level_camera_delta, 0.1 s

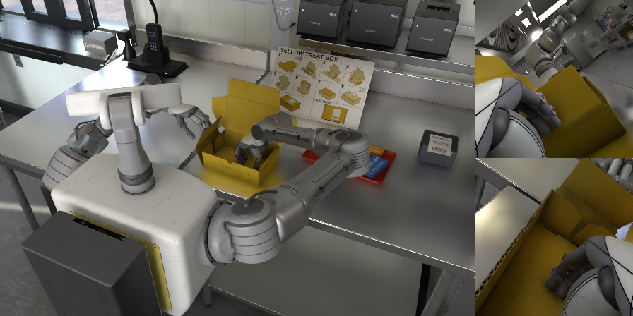R 28 954 1165, 1 100 -1, -83 1 56, 39, tips 14 23 134, 25 79 136, 6 77 136, -11 78 131. L -162 894 1280, 49 84 -24, -76 54 36, 55, tips 13 -15 134, 25 -86 135, 6 -87 135, -11 -87 131. Base. Camera 973, -1 62 78, 100 1 0

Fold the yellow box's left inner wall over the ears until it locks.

R502515498498500497505t500500500i500507501m500501501 L526499488500502499501t500500500i500499500m500500500r500500500 B500500500
